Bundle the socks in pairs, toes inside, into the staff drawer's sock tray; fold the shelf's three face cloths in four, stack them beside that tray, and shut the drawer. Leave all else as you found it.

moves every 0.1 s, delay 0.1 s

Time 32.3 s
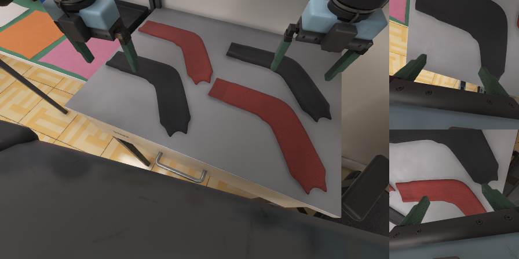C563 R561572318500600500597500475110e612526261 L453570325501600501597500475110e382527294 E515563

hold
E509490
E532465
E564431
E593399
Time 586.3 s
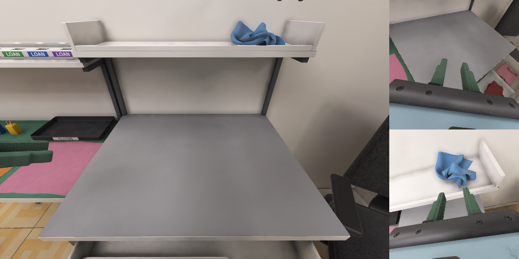C536 R553496367499554584600500501037e598512277 L432556305560550562572500430030e355544208 E500536

R497495540503500500500
R498497532
R499498523502500500500
R499499513
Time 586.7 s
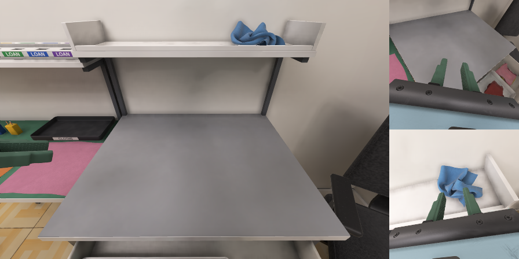C536 R551494384499551586600500501037e582510282 L432556305560550562572500430030e355544208 E500536

hold
hold
hold
R501505499500500500497
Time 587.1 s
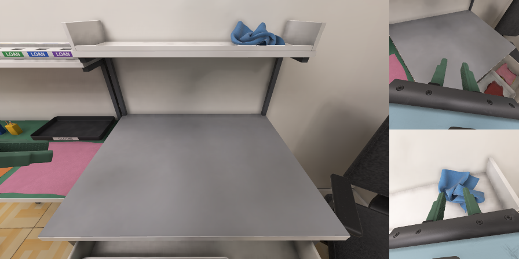C536 R551493388499550587600500501037e578510282 L432556305560550562572500430030e355544208 E500536

R502512497499500500495e514504500
R504519496498501500500
R503523496498501500496
R503528498497500500500
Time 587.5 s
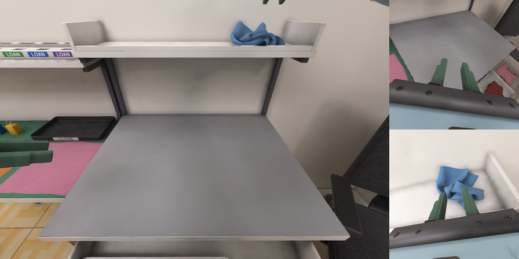C536 R552498386500551586600500501032e583512282 L432556305560550562572500430030e355544208 E500536

R503530499497500500500
R503528501
R502525503499500500500
R501519504
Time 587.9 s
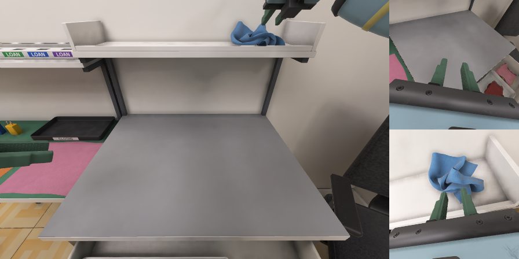C536 R553510386500554584600500500028e590519283 L432556305560550562572500430030e355544208 E500536

R500514504
R500508503
hold
hold
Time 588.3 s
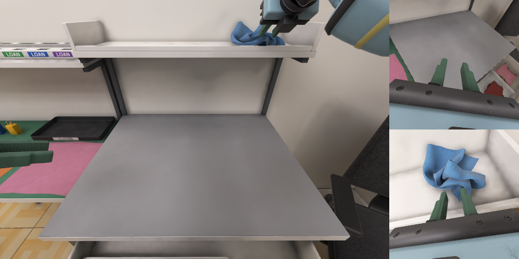C536 R553517388500554584600500500028e592523284 L432556305560550562572500430030e355544208 E500536

hold
R500500500
R500502500
R500504501
R500505502
R500505503
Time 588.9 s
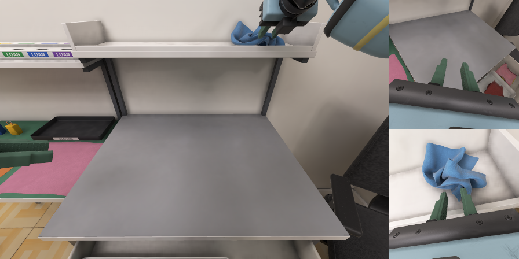C536 R553517388500554584600500500028e592523284 L432556305560550562572500430030e355544208 E500536

R500505503
R500505503
R500505503
R500505503e500499500
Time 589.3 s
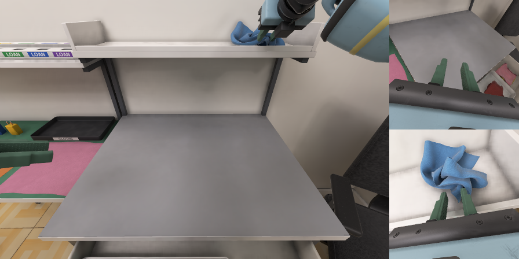C536 R553519389500554584600500500028e592524285 L432556305560550562572500430030e355544208 E500536

R500505503
R500504503
R500504503
R500502503
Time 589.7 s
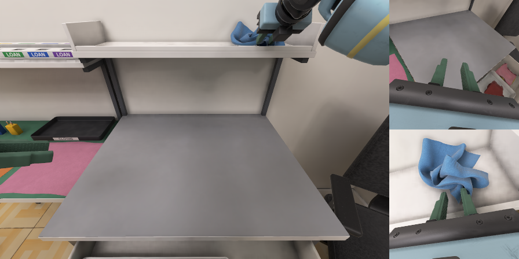C536 R553522390500554584600500500028e591524285 L432556305560550562572500430030e355544208 E500536

hold
hold
R500500499500499500492
hold
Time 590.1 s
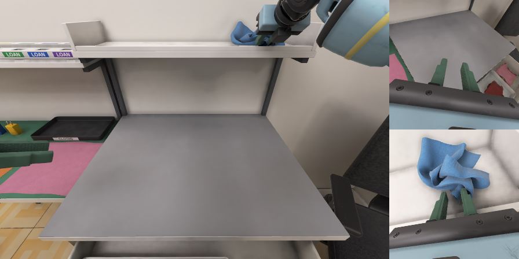C536 R553522391500554584600500500028e591525285 L432556305560550562572500430030e355544208 E500536

R500500500
hold
hold
R500500500500500500491
hold
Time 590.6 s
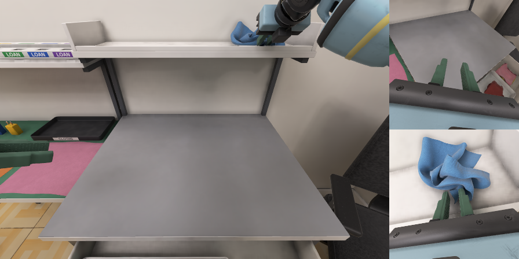C536 R553522391499554584600500501020e591525285 L432556305560550562572500430030e355544208 E500536

R500500500500500500495
hold
R500500500500500500505
hold
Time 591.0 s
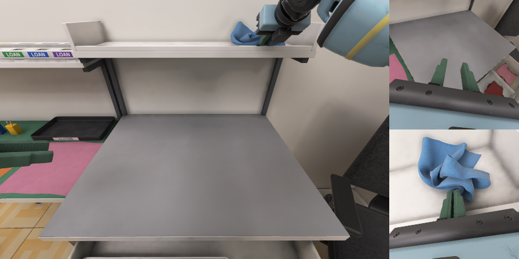C536 R553522391499554584600500501003e591525285 L432556305560550562572500430030e355544208 E500536

R500500500500500500495
hold
hold
hold
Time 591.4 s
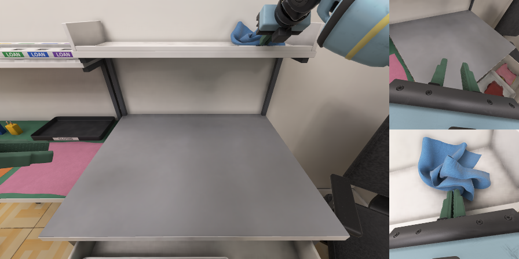C536 R553522391499554584600500501002e591525285 L432556305560550562572500430030e355544208 E500536

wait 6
R500495500
R500489500501500500500
R499483499502499500500
R499479499502498500500
R500475498503498500500
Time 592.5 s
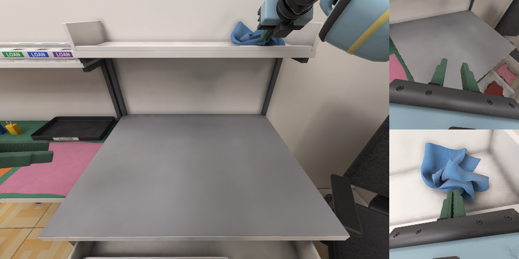C536 R553518391499553585600500502002e590523285 L432556305560550562572500430030e355544208 E500536

R500473498503498501500
R500473497504498501500
R499472496505497500500
R499472496506497500500
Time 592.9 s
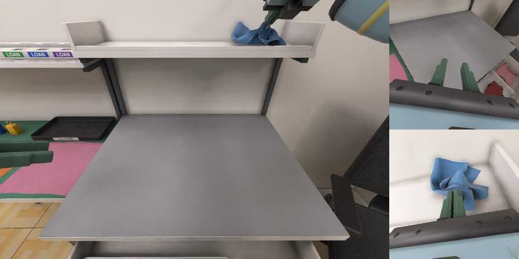C536 R553507390495549587600501505002e588519284 L432556305560550562572500430030e355544208 E500536

R499472495506497501500e503489494
R498473494506497501500
R498473492505497500500
R497475492505497500500
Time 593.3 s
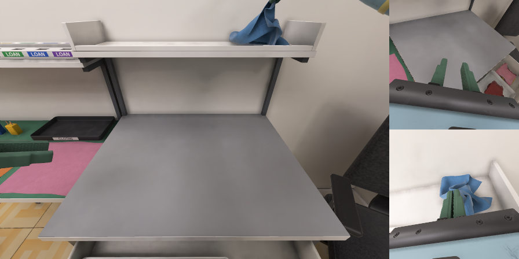C536 R553495388491542590600501509002e589515282 L432556305560550562572500430030e355544208 E500536

R497478493505497501500
R498482494504498501500
R499487495503498500500
R499493497
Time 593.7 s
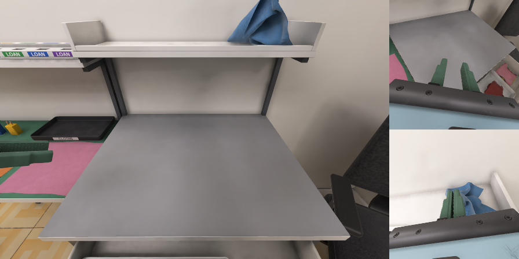C536 R552485385487535593599501513002e590512280 L432556305560550562572500430030e355544208 E500536

hold
hold
hold
hold
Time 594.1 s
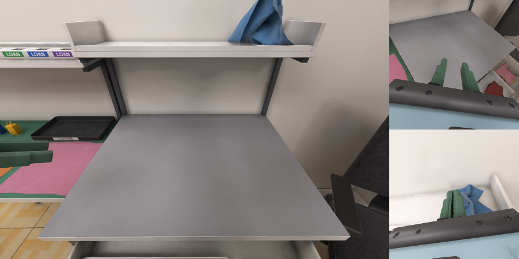C536 R551483384486534593599500514002e590512280 L432556305560550562572500430030e355544208 E500536

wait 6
R499493498501499500500
R498486496
R496479492502498501500
R495475490503497501500
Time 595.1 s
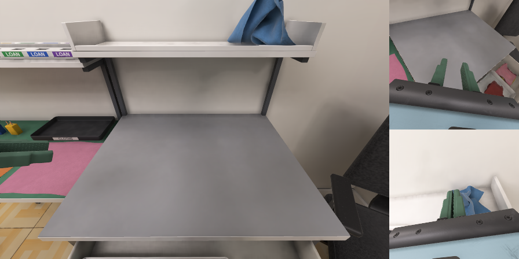C536 R551481383486533593599500515002e589511280 L432556305560550562572500430030e355544208 E500536

R494471488504496501500
R493471487504496501500
R492474485505496501500
R491478484505496501500e506491493
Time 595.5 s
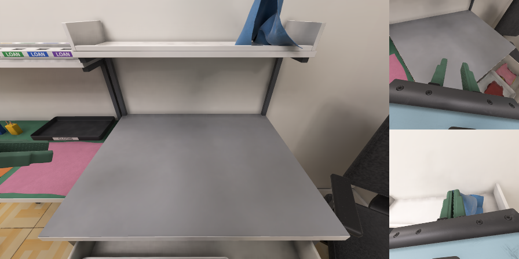C536 R548469378480529594598501520002e588506278 L432556305560550562572500430030e355544208 E500536

R491483484505496501500e508494495
R490488482504496501500
R489495481502496500500
R488499479501495500500
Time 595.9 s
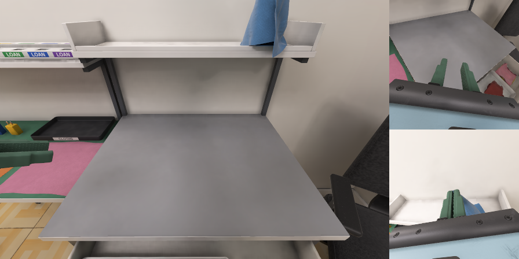C536 R544462371475522594597500526002e591505276 L432556305560550562572500430030e355544208 E500536

R486501476500494500500
R484501473500493500500
R483501471500494500500
R483502471500494500500
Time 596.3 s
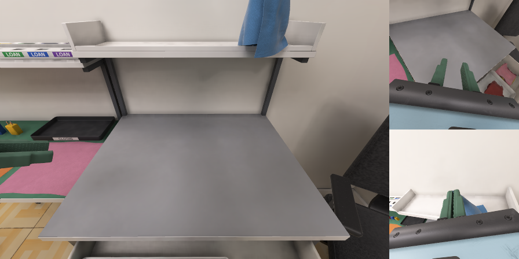C536 R538461360467521592594500534002e596506274 L432556305560550562572500430030e355544208 E500536

R482503472500494500500
R483503473499494500500e503506502
R483503477499494500500e501506503
R484504481500494500500e502503501
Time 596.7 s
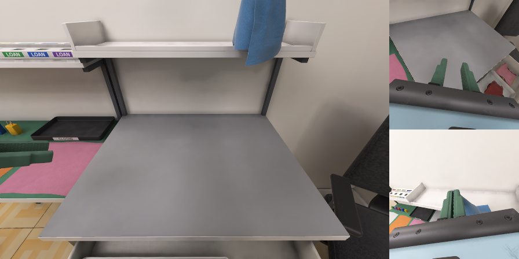C536 R531462348459521589591500541002e599508274 L432556305560550562572500430030e355544208 E500536

R486505486499495499500
R488507489498495499500
R487511491497496498500
R488516493497497498500
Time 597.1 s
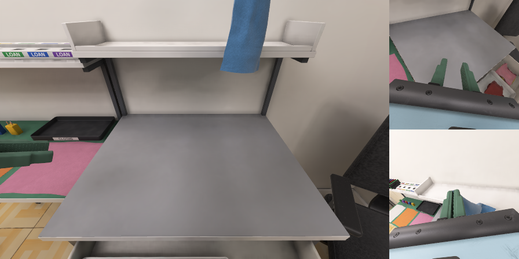C536 R525465341453523585587500549002e600509274 L432556305560550562572500430030e355544208 E500536

R489520493497497498500
R490523493496497498500
R490527494496497498500
R490530494496497498500
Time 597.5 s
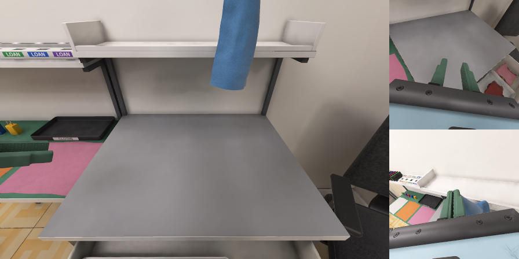C536 R520473338450528582585500552002e600512276 L432556305560550562572500430030e355544208 E500536

R490533495497497498500
R491534496497497498500e507512502
R492533497497498498500
R494531497497498498500
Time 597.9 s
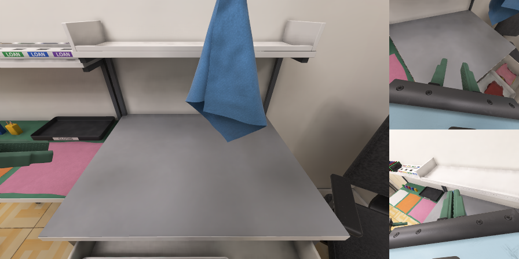C536 R516487336448533578583500556002e603518277 L432556305560550562572500430030e355544208 E500536

R495526498497498498500
R497519500498498499500
R498510500
hold
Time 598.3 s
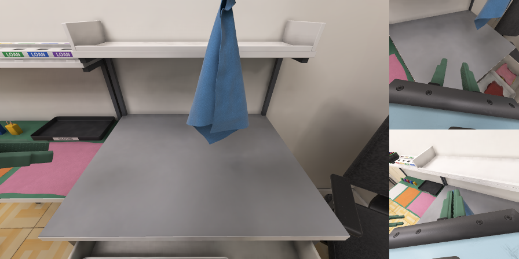C536 R514498335446537576582500558002e605523278 L432556305560550562572500430030e355544208 E500536

hold
hold
hold
hold
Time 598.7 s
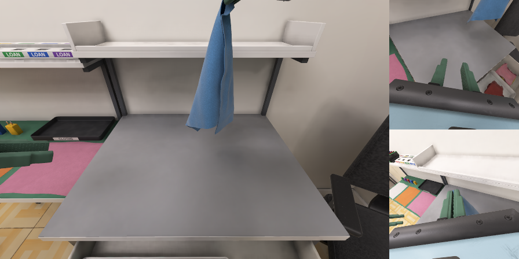C536 R514499335446538575581500558002e605523278 L432556305560550562572500430030e355544208 E500536

hold
hold
hold
hold
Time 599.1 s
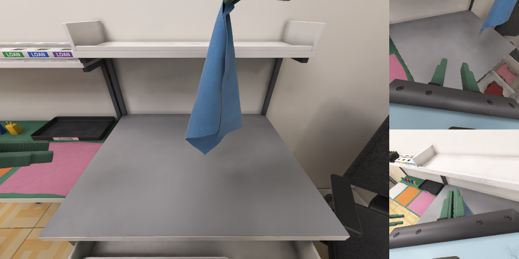C536 R514499335446538575581500558002e605523278 L432556305560550562572500430030e355544208 E500536

hold
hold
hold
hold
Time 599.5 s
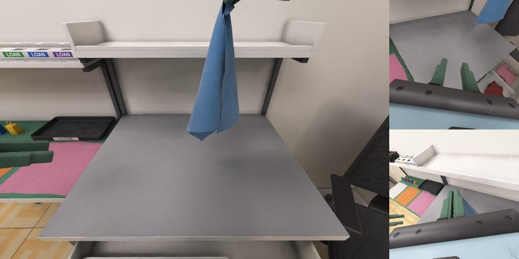C536 R514499335446537575581500558002e605523278 L432556305560550562572500430030e355544208 E500536

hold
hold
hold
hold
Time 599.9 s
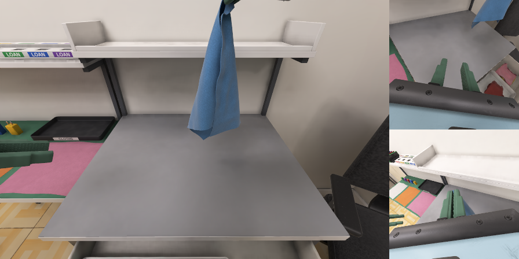C536 R514499335446538575581500558002e605523278 L432556305560550562572500430030e355544208 E500536

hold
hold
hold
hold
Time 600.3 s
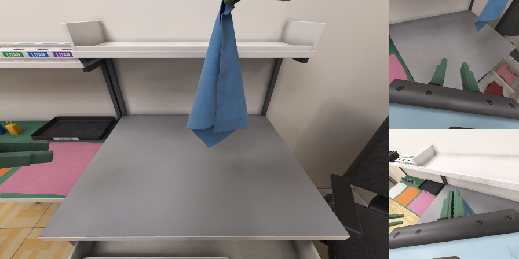C536 R514499335446538575581500558002e605523278 L432556305560550562572500430030e355544208 E500536

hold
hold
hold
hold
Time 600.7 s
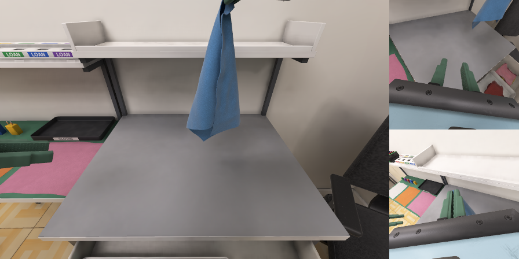C536 R514499335446538575581500558002e605523278 L432556305560550562572500430030e355544208 E500536

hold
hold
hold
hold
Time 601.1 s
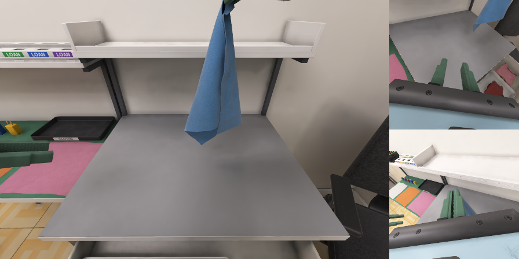C536 R514499335446538575581500558002e605523278 L432556305560550562572500430030e355544208 E500536

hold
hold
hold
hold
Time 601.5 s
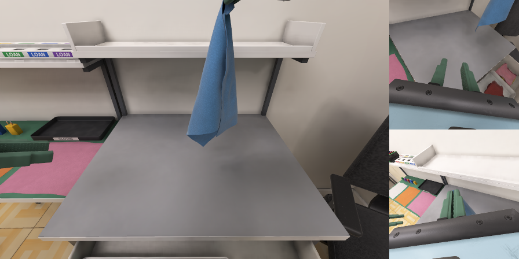C536 R514499335446538575581500558002e605523278 L432556305560550562572500430030e355544208 E500536

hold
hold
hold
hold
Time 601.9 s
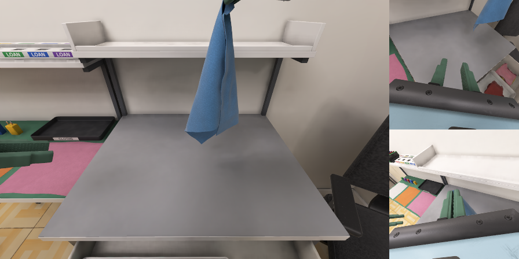C536 R514499335446538575581500558002e605523278 L432556305560550562572500430030e355544208 E500536

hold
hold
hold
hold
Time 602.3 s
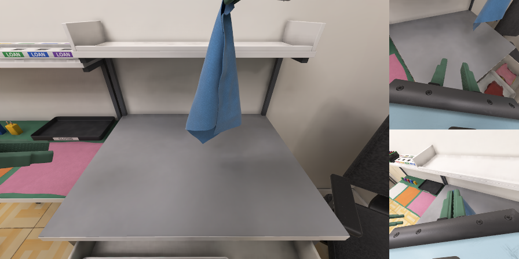C536 R514499335446538575581500558002e605523278 L432556305560550562572500430030e355544208 E500536

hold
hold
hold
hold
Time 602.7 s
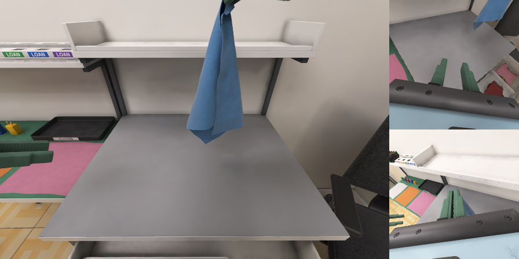C536 R514499335446538575581500558002e605523278 L432556305560550562572500430030e355544208 E500536

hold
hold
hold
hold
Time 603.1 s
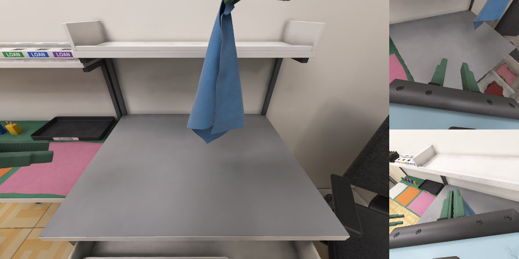C536 R514499335446538575581500558002e605523278 L432556305560550562572500430030e355544208 E500536

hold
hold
R500498500 L506498500501502498500
R500496500 L514496501503503496500
